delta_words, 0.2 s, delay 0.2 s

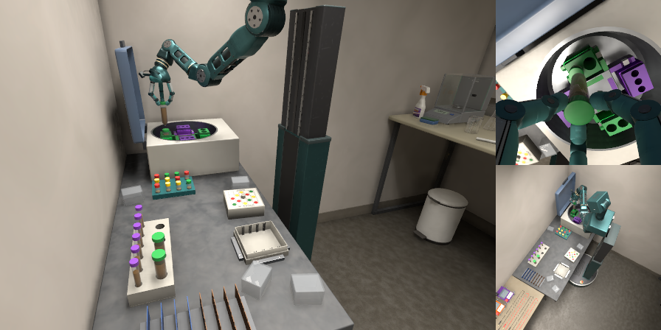R -396 277 1279, 0 100 -1, 67 1 74, 28, tips 0 -21 152, 20 11 152, -20 11 152. Base. Camera 610, 1 42 91, 100 -3 0

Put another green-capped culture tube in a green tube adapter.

R left 9 down 30 away 25 tipaway 1 close 15t500507497i490494496m510495495 B500500500
